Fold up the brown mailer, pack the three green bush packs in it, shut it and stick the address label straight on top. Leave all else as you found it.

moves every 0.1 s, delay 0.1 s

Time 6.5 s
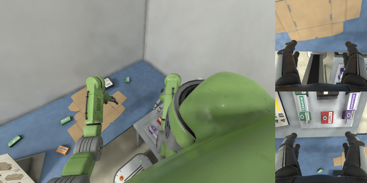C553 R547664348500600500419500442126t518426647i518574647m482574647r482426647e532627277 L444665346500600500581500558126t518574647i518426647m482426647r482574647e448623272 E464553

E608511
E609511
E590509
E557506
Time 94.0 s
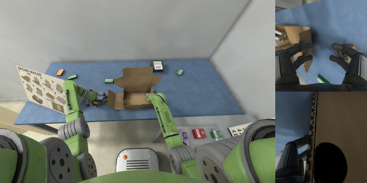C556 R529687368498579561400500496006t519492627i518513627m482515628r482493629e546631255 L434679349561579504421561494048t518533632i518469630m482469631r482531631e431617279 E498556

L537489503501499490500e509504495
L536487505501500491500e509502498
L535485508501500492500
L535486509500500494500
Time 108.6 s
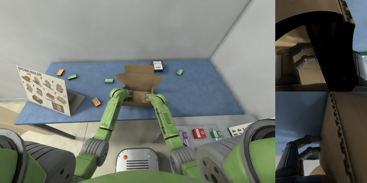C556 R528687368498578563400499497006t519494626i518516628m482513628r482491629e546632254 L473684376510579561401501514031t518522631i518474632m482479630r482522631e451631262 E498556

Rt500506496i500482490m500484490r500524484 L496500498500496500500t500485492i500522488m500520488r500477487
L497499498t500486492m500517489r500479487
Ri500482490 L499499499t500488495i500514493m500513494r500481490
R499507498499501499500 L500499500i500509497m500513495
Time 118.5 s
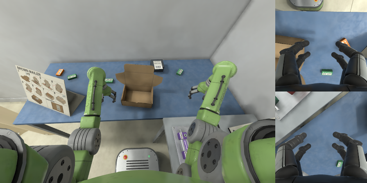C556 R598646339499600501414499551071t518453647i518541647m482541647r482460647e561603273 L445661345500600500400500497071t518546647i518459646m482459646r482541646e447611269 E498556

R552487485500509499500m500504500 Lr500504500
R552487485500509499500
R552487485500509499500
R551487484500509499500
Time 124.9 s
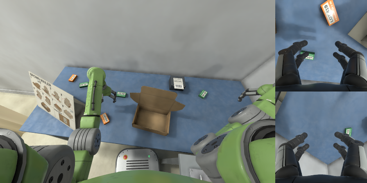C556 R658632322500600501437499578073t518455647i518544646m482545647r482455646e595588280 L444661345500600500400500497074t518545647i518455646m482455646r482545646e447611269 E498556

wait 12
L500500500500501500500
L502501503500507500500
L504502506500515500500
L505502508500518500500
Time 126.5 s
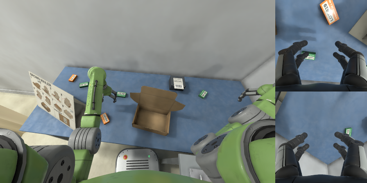C556 R658632322500600501437499578073t518455647i518544646m482545647r482455646e595588280 L445662346499600500400499503074t518545647i518455646m482455646r482545646e447611270 E498556

L506503509500519500500
L506502509500519499500
L506502509501519499500
L505503509501518500500
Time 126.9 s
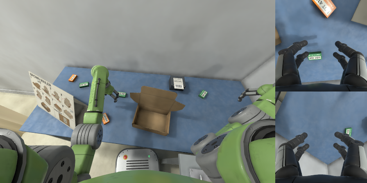C556 R657632322500600501437499578073t518455647i518544646m482545647r482455646e595588280 L448663350500600499405500531074t518545647i518455646m482455646r482545646e447612273 E498556

L505503508500518500500
L506502508500519500500
L506502509501519500500
L506503509501519500500
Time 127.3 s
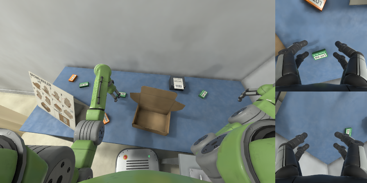C556 R658632322500600501437499578073t518455647i518544646m482545647r482455646e595588280 L450664354500600499416500555074t518545647i518455646m482455646r482545646e448613277 E498556

L505503509500518500500
L505503509500518500500
L505502509500519499500
L506502508501519499500
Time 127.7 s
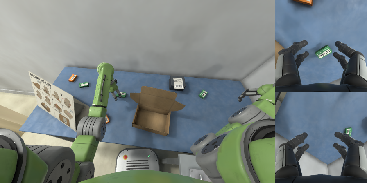C556 R657632322500600501437499578073t518455647i518544646m482545647r482455646e595588280 L453666358499600499434500575074t518545647i518455646m482455646r482545646e449614282 E498556

L506502508501518500500
L506503508501518500500
L506503509500519500500
L506503509500519500500
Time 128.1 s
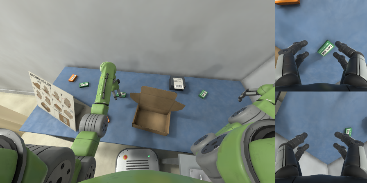C556 R657632322500600501437499578073t518455647i518544646m482545647r482455646e595588280 L456667362500600500457500590074t518545647i518455646m482455646r482545646e450615285 E498556

L506502509500518500500
L505502509501518499500
L505502509501519499500
L506503508501519500500
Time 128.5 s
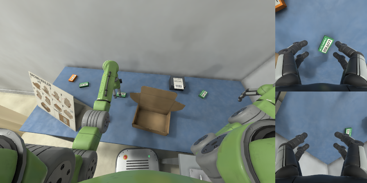C556 R657632322500600501437499578073t518455647i518544646m482545647r482455646e594588280 L458668366500600500482500598074t518545647i518455646m482455646r482545646e451615289 E498556

L506502508501518500500
L505502508500518500500
L505502508500517500500
L503501505500511500500
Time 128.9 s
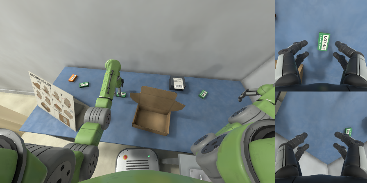C556 R657632322500600501437499578073t518455647i518544646m482545647r482455646e594588280 L461670370500600499509501600074t518545647i518455646m482455646r482545646e452615293 E498556

L501500501
hold
hold
hold
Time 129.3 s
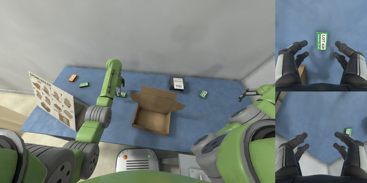C556 R657632322500600501437499578073t518455647i518544646m482545647r482455646e594588280 L462670371500600499516501599074t518545647i518455646m482455646r482545646e453615295 E498556

hold
R498498499
L498499500
hold
hold
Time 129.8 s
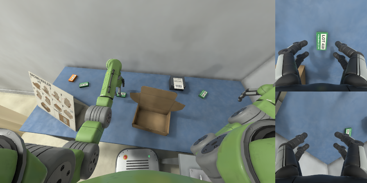C556 R657632322500600501437499578073t518455647i518544646m482545647r482455646e594588280 L462670371500600500516500599074t518545647i518455646m482455646r482545646e453615295 E498556

hold
L500511499t500495500i500505500m500505500r500495500
L500521499
L500527499t500495500i500505500m500505500r500495500
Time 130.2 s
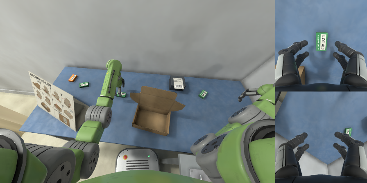C556 R657632322500600501437499578073t518455647i518544646m482545647r482455646e594588280 L462673371500600499516501599070t518543647i518457646m482457646r482543646e453615295 E498556

L500526500t500495500i500505500m500505500r500495500
L500526499t500495500i500505500m500505500r500495500
L500524498t500495500i500505500m500505500r500495500
L500515498t500495500i500505500m500505500r500495500
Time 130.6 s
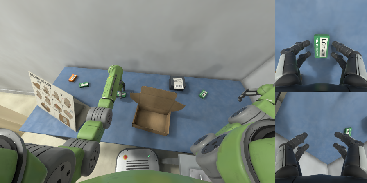C556 R657632322500600501437499578073t518455647i518544646m482545647r482455646e594588280 L462684371500600499516501599058t518537647i518463646m482463647r482537646e453619295 E498556

L499505499t500495500i500505500m500505500r500495500
Lt500495500i500505500m500505500r500495500
Lt500495500i500505500m500505500r500495500
Lt500495500i500505500m500505500r500495500
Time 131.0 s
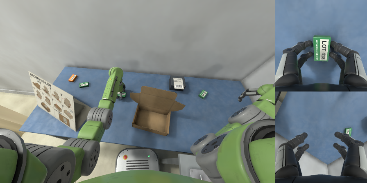C556 R657632322500600501437499578073t518455647i518544646m482545647r482455646e594588280 L462687371500600499516501599047t518531647i518468647m482468647r482532647e453620295 E498556

Lt500499500i500505500m500505500r500495500
Lt500501500i500505500m500505500r500495500
Lt500498500i500501500m500501500r500499500
Lt500491498i500511497m500511497r500489497
Lt500484496i500520494m500520494r500479494
Lt500481494i500526491m500526491r500473491
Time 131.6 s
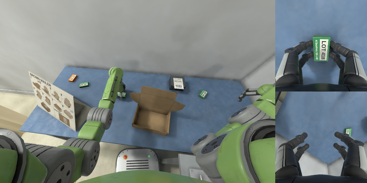C556 R657631322500600501437499578073t518455647i518544646m482545647r482455646e594588280 L462687372500600500515500599040t518528647i518472646m482473646r482528647e453620295 E498556

hold
L500495499r500475491
L500475499
L500453499
L501442494501497500500
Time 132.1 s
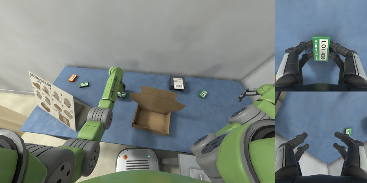C556 R657631321500600501437499578073t518455647i518544646m482545647r482455646e594588280 L462683371500600499516501599038t518527646i518473646m482473646r482527646e453619294 E498556

L504444485500494500500
L509460471500489500500
L514479459499484499500
L517493451499480499500
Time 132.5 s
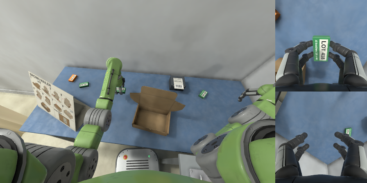C556 R657632321500600501437499578073t518455647i518544646m482545647r482455646e594588280 L464663366500600501507499600038t518527646i518473646m482473646r482527646e454614289 E498556

L517496451499480500500
L517499451498480500500e500504462
L517499451498480500500
L517500451499479500500
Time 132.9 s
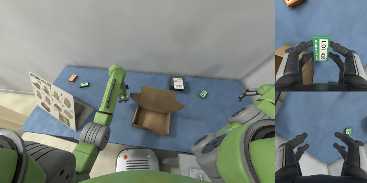C556 R657631322500600501437499578073t518455647i518544646m482545647r482455646e594588280 L472661346500600501479499598038t518527646i518473646m482473646r482527646e454615272 E498556

L518499452499479500500
L520499458499480499500e496498472
L522499466499480499500e497500481
L524500477499480499500e501502492
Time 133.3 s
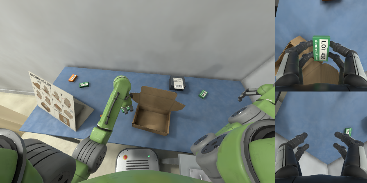C556 R657631322500600501437499578073t518455647i518544646m482545647r482455646e594587280 L481661326500600501449499586038t518527646i518473646m482473646r482527646e452615255 E498556

L526499485499480499500e504499500
L528499491499479500500e507498506
L529498494499480500500
L530499495500480499500
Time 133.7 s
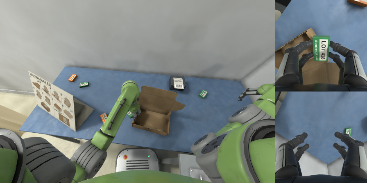C556 R657631322500600501437499578073t518455647i518544646m482545647r482455646e594587280 L491660321500600500429499570038t518527646i518473646m482473646r482527646e453615255 E498556

L530499496500480499500
L529500496500480499500
L528503497500481499500
L527516497500482499500
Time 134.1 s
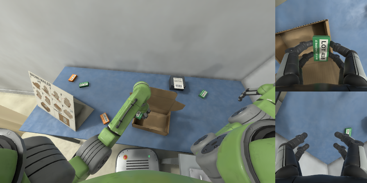C556 R657631322500600501437499578073t518455647i518544646m482545647r482455646e594587280 L503661319499600500412500547038t518527646i518473646m482473646r482527646e458612259 E498556

L523530497500484500500
L514544497501490500500
L505549498501496499500
L499537499
